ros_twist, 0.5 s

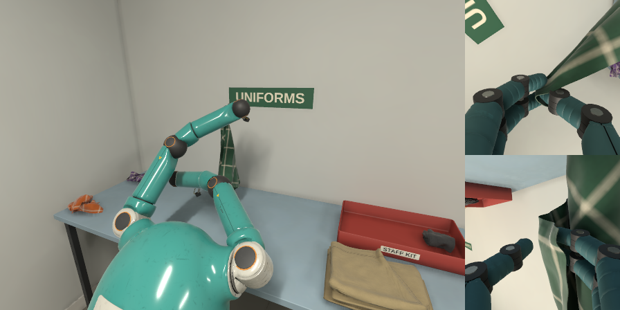R 567 119 204, 71 -65 -26, 68 73 0, 20, tips 0 -19 146, 12 18 147, -12 18 147. L 630 127 534, 69 68 -25, -54 27 -80, 0, tips 0 4 146, 12 -3 146, -12 -5 148. Base. Camera -437 -462 735, 84 44 -32, 46 -89 -3

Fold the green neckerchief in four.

right_twist: {linear: {x: 0.009, y: 0.010, z: 0.000}, angular: {x: 0.00, y: 0.00, z: 0.00}}
right_gripper: {position: 0.000}
right_thumb: {thumb_x: 0.000, thumb_y: 0.018, thumb_z: 0.000}
right_index: {index_x: 0.000, index_y: -0.017, index_z: 0.000}
right_middle: {middle_x: 0.000, middle_y: -0.017, middle_z: 0.000}
left_twist: {linear: {x: 0.000, y: 0.000, z: 0.000}, angular: {x: 0.00, y: 0.00, z: 0.00}}
left_gripper: {position: 0.000}
left_thumb: {thumb_x: 0.000, thumb_y: 0.000, thumb_z: 0.000}
left_index: {index_x: 0.000, index_y: 0.000, index_z: 0.000}
left_middle: {middle_x: 0.000, middle_y: 0.000, middle_z: 0.000}
cmd_vel: {linear: {x: 0.000, y: 0.000}, angular: {z: 0.000}}
